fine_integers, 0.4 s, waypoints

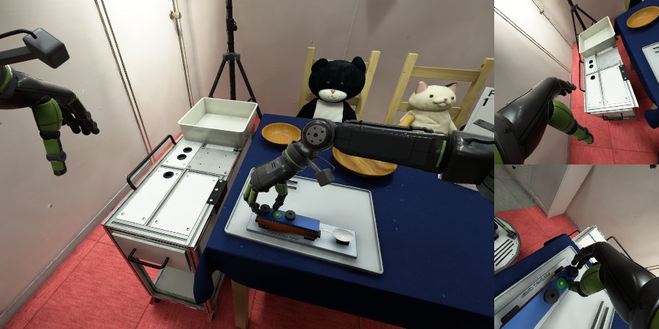R 472 -103 75, -1 -1 -100, 4 100 -1, 31, tips 15 24 125, 24 70 125, 6 69 125, -10 40 66, -21 39 60. L 461 242 295, 0 0 -100, -100 0 0, 96, tips 15 12 123, 21 -106 124, 4 -106 125, -13 -107 122, -28 -104 102. Base. Camera 107 -10 518, 77 -9 -63, -12 -99 0
47159,-10264,7549,-706,-31356,112,3095,1545,2372,12465,2401,6995,12533,650,6939,12485,-981,3991,6596,-2110,3912,5971,46097,24194,29524,22211,-22211,-27,9600,1504,1198,12309,2111,-10565,12424,396,-10618,12530,-1256,-10691,12154,-2815,-10437,10222,0,0,0

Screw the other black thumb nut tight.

47166,-10202,7540,12212,-28867,95,2990,1539,2389,12473,2398,6908,12529,649,6953,12484,-984,3996,6613,-2085,3931,5925,46114,24255,29501,22218,-22210,-12,9600,1502,1196,12309,2112,-10564,12424,395,-10617,12530,-1257,-10692,12154,-2816,-10437,10222,15,-4,-3
